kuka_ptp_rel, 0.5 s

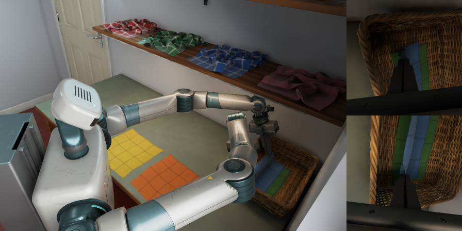R joints 100 -6 -102 65 -97 97 -146, 709 48 854, 25 -36 -90, 52 -73 44, 2. L joints 90 23 -82 51 94 -71 63, 871 162 853, 30 -33 -90, 52 -73 44, 2. Torso joints 542. Base. Camera 208 -545 1647, 20 79 -58, 98 -21 4

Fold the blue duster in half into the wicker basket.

R: PTP_REL {A1 -1.25, A2 0.99, A3 1.27, A4 0.28, A5 1.03, A6 -1.61, A7 -0.09}
R: GRIP(0.0)
L: PTP_REL {A1 0.03, A2 -1.18, A3 -1.13, A4 -1.79, A5 -0.78, A6 -2.12, A7 -0.51}
L: GRIP(0.0)
